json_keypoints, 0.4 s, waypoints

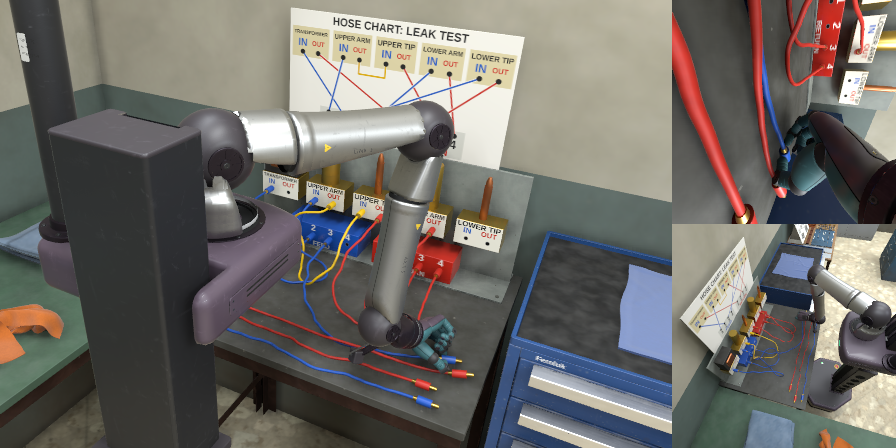R 398 -308 3, 20 -72 -67, 96 28 -2, 9, tips 17 30 106, 18 64 108, 6 43 74, -10 40 67, -21 39 59. Base. Camera -553 -469 802, 80 36 -47, 44 -90 5
{"arm": {"points": [373.9, -221.6, 82.6, 383.7, -312.0, 3.0, 411.3, -304.0, 2.4], "thumb": [16.5, 29.6, 106.4], "index": [17.9, 63.6, 108.0], "middle": [5.8, 43.2, 74.2], "ring": [-9.7, 40.1, 66.6], "little": [-21.5, 38.9, 59.5]}, "base": [0.0, 0.0, 0.000]}

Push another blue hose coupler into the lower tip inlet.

{"arm": {"points": [373.1, -222.0, 81.8, 387.3, -311.1, 1.9, 408.7, -304.8, 1.8], "thumb": [18.1, 33.5, 106.4], "index": [18.9, 56.1, 108.2], "middle": [5.7, 43.3, 74.4], "ring": [-9.8, 40.1, 66.4], "little": [-20.9, 38.7, 59.1]}, "base": [-0.4, -0.2, 0.000]}
